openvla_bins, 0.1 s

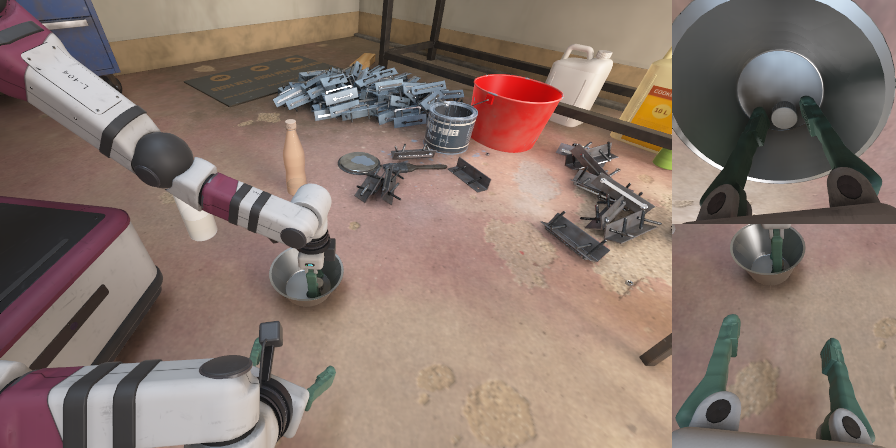R -66 209 486, 14 1 99, 93 33 -13, 100. L -46 127 711, 0 75 66, 7 -65 75, 41. Camera 586, 0 -75 -66

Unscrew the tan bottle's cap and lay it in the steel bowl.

128 127 127 128 128 128 255 128 127 127 128 128 128 104
